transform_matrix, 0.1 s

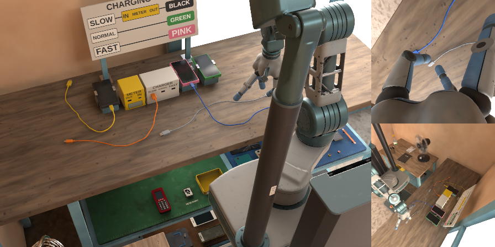R 449 -172 66, 0 -5 -100, 100 7 0, 21, tips 0 -20 157, 124 0 138, 0 20 158, -124 0 138. Base. Camera -489 534 1123, 62 -26 -74, -38 -92 0
matrix: -0.074 0.997 0.001 0.449 0.996 0.074 -0.045 -0.172 -0.045 -0.002 -0.999 0.066; gripper: 0.021; thumb: 0.000 -0.020 0.157; index: 0.124 0.000 0.138; middle: 0.000 0.020 0.158; ring: -0.124 0.000 0.138
base: 0.000 0.000 0.000

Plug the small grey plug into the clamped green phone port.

matrix: -0.074 0.997 0.002 0.456 0.996 0.074 -0.045 -0.181 -0.045 -0.001 -0.999 0.055; index: 0.124 0.000 0.139
